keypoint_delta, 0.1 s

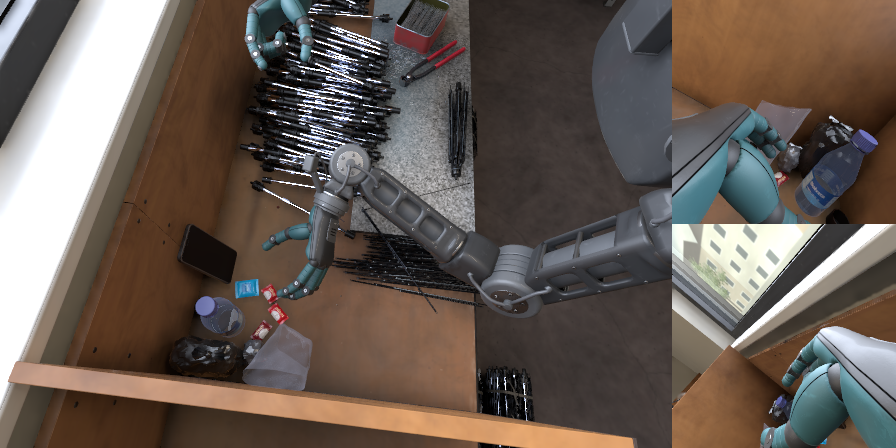R -78 441 460, 23 16 -96, -97 0 -23, 33, tips 15 14 124, 15 80 126, 6 43 74, -10 41 66. L -103 670 199, -82 46 -33, -37 0 93, 78, tips 15 0 124, 21 -93 125, 4 -93 125, -13 -94 122. Base. Camera 775, 0 92 39, 100 0 0

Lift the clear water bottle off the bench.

R500500500496500499504500501t500500500i500500500m500500500r500500500 L485506494505500480504500502t500490501i500506501m500503500r500503500
